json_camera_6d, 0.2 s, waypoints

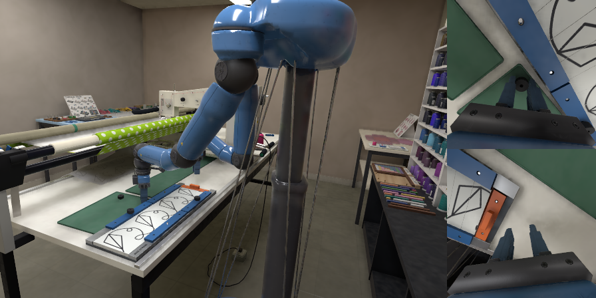R -146 115 1460, -5 97 25, -31 -25 92, 35. L -365 228 1253, -5 97 25, 35 25 -90, 26. Base. Camera 1422, 5 -97 -25
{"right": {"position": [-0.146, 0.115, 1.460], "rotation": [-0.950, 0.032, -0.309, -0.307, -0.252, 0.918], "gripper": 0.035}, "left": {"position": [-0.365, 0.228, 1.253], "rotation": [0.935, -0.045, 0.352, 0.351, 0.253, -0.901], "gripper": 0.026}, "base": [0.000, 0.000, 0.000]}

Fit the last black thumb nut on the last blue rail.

{"right": {"position": [-0.156, 0.117, 1.455], "rotation": [-0.904, 0.063, -0.423, -0.425, -0.245, 0.871], "gripper": 0.035}, "left": {"position": [-0.364, 0.213, 1.249], "rotation": [0.935, -0.041, 0.353, 0.351, 0.251, -0.902], "gripper": 0.017}, "base": [0.000, 0.000, 0.000]}
